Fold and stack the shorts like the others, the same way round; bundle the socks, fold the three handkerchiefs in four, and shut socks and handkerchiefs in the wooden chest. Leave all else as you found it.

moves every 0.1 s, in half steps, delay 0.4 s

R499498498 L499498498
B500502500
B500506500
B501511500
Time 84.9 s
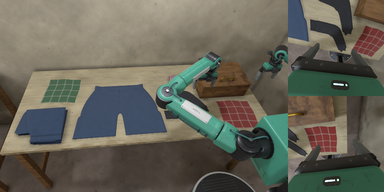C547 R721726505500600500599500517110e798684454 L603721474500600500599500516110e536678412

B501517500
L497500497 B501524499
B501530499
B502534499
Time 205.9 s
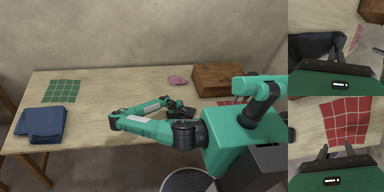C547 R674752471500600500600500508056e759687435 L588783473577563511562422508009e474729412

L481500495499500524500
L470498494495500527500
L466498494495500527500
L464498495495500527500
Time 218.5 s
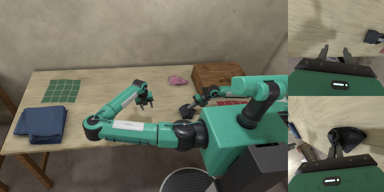C547 R593776474433573490573568511004e721721463 L517754456526597504596474513051e453693376

hold
hold
hold
hold
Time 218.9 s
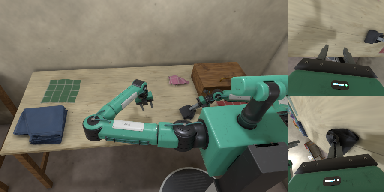C547 R597780475424565489564576510004e727726458 L517754456526597504596474513051e453694376

R502498495
hold
R501498497498500501500
hold
R501498497
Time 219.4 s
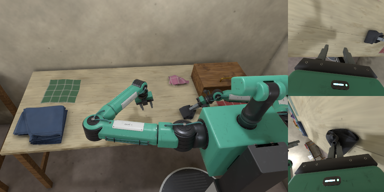C547 R597780475424565489564576510004e727726458 L517754456526597504596474513051e453694376

hold
hold
R510504498502500499500
R519510499501500497500
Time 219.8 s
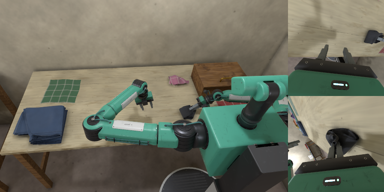C547 R597780475424565489564576509004e727726458 L517754456526597504596474513051e453694376

R520510501500500496500
R515508501500500496510
R509504501502500493505
R506500500501500491500
R504498499501500491506
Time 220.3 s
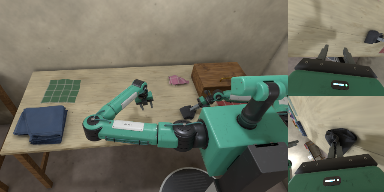C547 R598782475425565489565576510004e728726457 L516754456526597504596474513051e453694376

R503498497501500491516
R504498499503500490500
R506498500503500490500
R513500499502500484500
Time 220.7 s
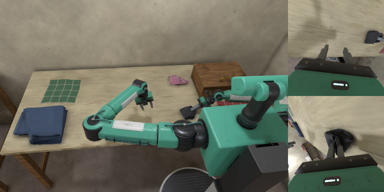C547 R600783475429570490569572510010e727724458 L516754456526597504596474513051e453694376

R522502502503500475505
R534502504505500473500
R540502504505500473500
R543500505503500475500
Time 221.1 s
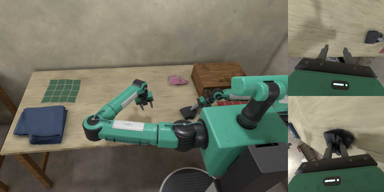C547 R601783475434574491573567511025e726722460 L516754456526597504596474513051e453694376

R541498506501500476500
R541496506504500477500
R543492505504500477503
R548482503502500482500e511464502
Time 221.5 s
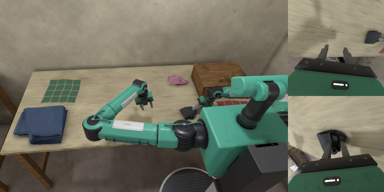C547 R607784476449586493585552513030e725717463 L516754456526597504596474513051e453694376

R553468499501500487506
R561454496501500487500
R566446494501500487504
R568440493502500489500
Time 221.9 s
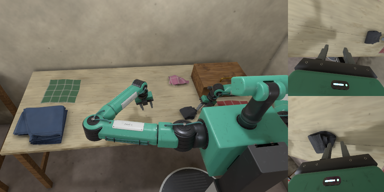C547 R617783478466594496593534514033e726709464 L516754456526597504596474513051e453693376

R570440493502500489500
R569444491501500487500
R568450493501500485500
R568452493501500485500
